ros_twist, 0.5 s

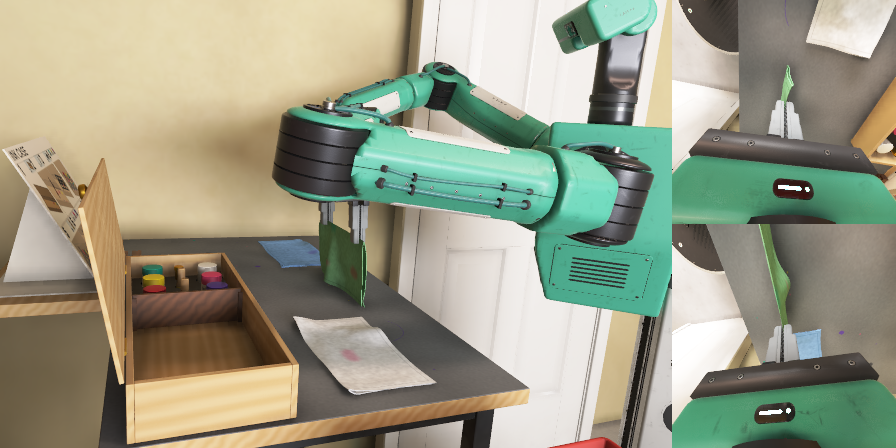R 584 -6 131, -4 -3 -100, 73 68 -6, 2. L 466 119 131, -4 -4 -100, 73 68 -6, 2. Base. Camera 150 1051 351, 35 -91 -20, -93 -37 6

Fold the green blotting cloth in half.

right_twist: {linear: {x: 0.037, y: 0.034, z: -0.029}, angular: {x: -0.07, y: 0.08, z: 0.00}}
right_gripper: {position: 0.000}
left_twist: {linear: {x: 0.038, y: 0.034, z: -0.029}, angular: {x: -0.07, y: 0.06, z: -0.02}}
left_gripper: {position: 0.000}
cmd_vel: {linear: {x: 0.000, y: 0.000}, angular: {z: 0.000}}
